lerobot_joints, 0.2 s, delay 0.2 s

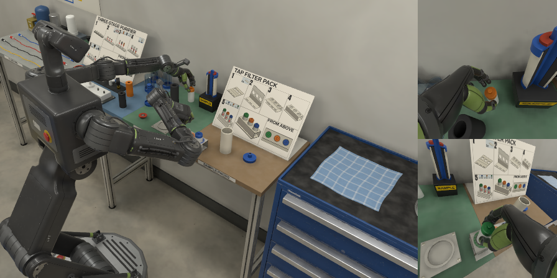R joints 60 25 -69 111 23 -101 111, 522 -61 950, 24 28 -93, 80 -60 3, 26, tips 16 24 124, 24 64 125, 6 66 125, -10 43 56, -22 42 51. L joints 78 12 -74 32 52 -45 65, 776 158 935, 22 -34 -91, -88 -48 -4, 43, tips 15 -17 124, 24 -75 125, 6 -75 125, -10 -41 66, -21 -39 60. Torso joints 434. Base. Camera -447 -1160 1945, 58 55 -60, 71 -70 4
{"right_j1.pos": 60.5, "right_j2.pos": 25.2, "right_j3.pos": -68.8, "right_j4.pos": 111.0, "right_j5.pos": 22.6, "right_j6.pos": -100.6, "right_j7.pos": 110.5, "right_grip.pos": 27, "right_thumb_x.pos": 15.6, "right_thumb_y.pos": 24.1, "right_thumb_z.pos": 124.3, "right_index_x.pos": 24.2, "right_index_y.pos": 64.1, "right_index_z.pos": 125.3, "right_middle_x.pos": 6.4, "right_middle_y.pos": 66.5, "right_middle_z.pos": 125.1, "right_ring_x.pos": -10.1, "right_ring_y.pos": 43.4, "right_ring_z.pos": 55.5, "right_little_x.pos": -21.9, "right_little_y.pos": 41.7, "right_little_z.pos": 50.9, "left_j1.pos": 77.5, "left_j2.pos": 11.8, "left_j3.pos": -74.5, "left_j4.pos": 32.3, "left_j5.pos": 51.9, "left_j6.pos": -45.1, "left_j7.pos": 65.1, "left_grip.pos": 45, "left_thumb_x.pos": 15.0, "left_thumb_y.pos": -16.9, "left_thumb_z.pos": 124.4, "left_index_x.pos": 23.9, "left_index_y.pos": -75.3, "left_index_z.pos": 125.1, "left_middle_x.pos": 6.1, "left_middle_y.pos": -75.4, "left_middle_z.pos": 125.4, "left_ring_x.pos": -9.8, "left_ring_y.pos": -40.7, "left_ring_z.pos": 66.4, "left_little_x.pos": -21.0, "left_little_y.pos": -39.4, "left_little_z.pos": 59.5, "t1.pos": 434.2, "forward.pos": 0.0, "left.pos": 0.0, "turn_left.pos": 0.0}

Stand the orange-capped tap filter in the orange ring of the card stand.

{"right_j1.pos": 60.1, "right_j2.pos": 24.4, "right_j3.pos": -71.1, "right_j4.pos": 111.2, "right_j5.pos": 19.2, "right_j6.pos": -101.4, "right_j7.pos": 111.3, "right_grip.pos": 12, "right_thumb_x.pos": 17.0, "right_thumb_y.pos": 41.4, "right_thumb_z.pos": 119.8, "right_index_x.pos": 22.8, "right_index_y.pos": 56.3, "right_index_z.pos": 123.1, "right_middle_x.pos": 6.1, "right_middle_y.pos": 58.0, "right_middle_z.pos": 122.2, "right_ring_x.pos": -10.2, "right_ring_y.pos": 43.7, "right_ring_z.pos": 55.3, "right_little_x.pos": -21.4, "right_little_y.pos": 41.3, "right_little_z.pos": 51.3, "left_j1.pos": 76.6, "left_j2.pos": 9.9, "left_j3.pos": -74.2, "left_j4.pos": 28.7, "left_j5.pos": 51.7, "left_j6.pos": -42.9, "left_j7.pos": 64.1, "left_grip.pos": 32, "left_thumb_x.pos": 15.0, "left_thumb_y.pos": -23.3, "left_thumb_z.pos": 124.4, "left_index_x.pos": 23.9, "left_index_y.pos": -69.0, "left_index_z.pos": 125.1, "left_middle_x.pos": 6.1, "left_middle_y.pos": -67.3, "left_middle_z.pos": 125.4, "left_ring_x.pos": -9.8, "left_ring_y.pos": -40.7, "left_ring_z.pos": 66.4, "left_little_x.pos": -20.8, "left_little_y.pos": -39.5, "left_little_z.pos": 59.6, "t1.pos": 434.2, "forward.pos": 0.0, "left.pos": -0.1, "turn_left.pos": 0.0}
